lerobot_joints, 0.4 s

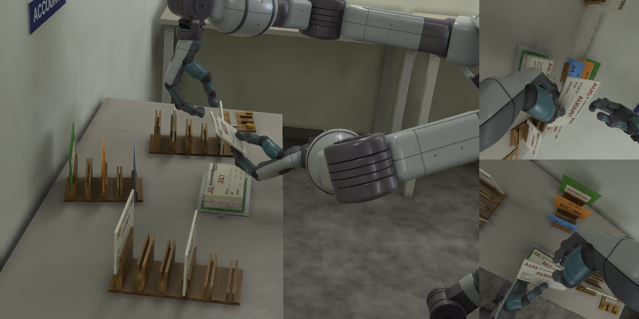R joints 119 21 -78 67 87 -102 45, 819 -47 241, -63 0 -77, 77 0 -63, 17, tips 21 38 153, 34 74 154, 11 77 154. L joints 112 31 -115 122 -12 -76 -102, 728 -55 153, 78 -54 31, -51 -26 82, 0, tips 23 -48 153, 32 -67 154, 6 -67 154. Torso joints 407. Base. Camera 710 1671 907, 1 -91 -42, -100 -5 8
{"right_j1.pos": 119.1, "right_j2.pos": 21.3, "right_j3.pos": -78.4, "right_j4.pos": 66.8, "right_j5.pos": 87.0, "right_j6.pos": -101.8, "right_j7.pos": 45.5, "right_grip.pos": 14, "right_thumb_x.pos": 21.0, "right_thumb_y.pos": 38.0, "right_thumb_z.pos": 152.7, "right_index_x.pos": 34.3, "right_index_y.pos": 74.3, "right_index_z.pos": 154.0, "right_middle_x.pos": 11.0, "right_middle_y.pos": 76.9, "right_middle_z.pos": 154.2, "left_j1.pos": 111.6, "left_j2.pos": 30.8, "left_j3.pos": -114.6, "left_j4.pos": 121.6, "left_j5.pos": -12.0, "left_j6.pos": -75.9, "left_j7.pos": -102.3, "left_grip.pos": 0, "left_thumb_x.pos": 23.0, "left_thumb_y.pos": -48.3, "left_thumb_z.pos": 152.7, "left_index_x.pos": 32.2, "left_index_y.pos": -67.0, "left_index_z.pos": 153.8, "left_middle_x.pos": 6.3, "left_middle_y.pos": -66.6, "left_middle_z.pos": 154.3, "t1.pos": 406.6, "forward.pos": 0.0, "left.pos": 0.0, "turn_left.pos": 0.0}

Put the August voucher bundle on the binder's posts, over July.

{"right_j1.pos": 119.4, "right_j2.pos": 24.5, "right_j3.pos": -78.8, "right_j4.pos": 78.4, "right_j5.pos": 75.4, "right_j6.pos": -91.6, "right_j7.pos": 52.3, "right_grip.pos": 13, "right_thumb_x.pos": 21.3, "right_thumb_y.pos": 39.7, "right_thumb_z.pos": 153.4, "right_index_x.pos": 34.4, "right_index_y.pos": 75.1, "right_index_z.pos": 154.0, "right_middle_x.pos": 10.0, "right_middle_y.pos": 76.8, "right_middle_z.pos": 154.7, "left_j1.pos": 113.6, "left_j2.pos": 33.8, "left_j3.pos": -111.3, "left_j4.pos": 123.6, "left_j5.pos": 5.2, "left_j6.pos": -65.3, "left_j7.pos": -102.0, "left_grip.pos": 0, "left_thumb_x.pos": 26.5, "left_thumb_y.pos": -83.9, "left_thumb_z.pos": 135.7, "left_index_x.pos": 29.1, "left_index_y.pos": -46.2, "left_index_z.pos": 143.3, "left_middle_x.pos": 6.8, "left_middle_y.pos": -55.0, "left_middle_z.pos": 148.3, "t1.pos": 406.6, "forward.pos": 0.0, "left.pos": 0.1, "turn_left.pos": 0.0}
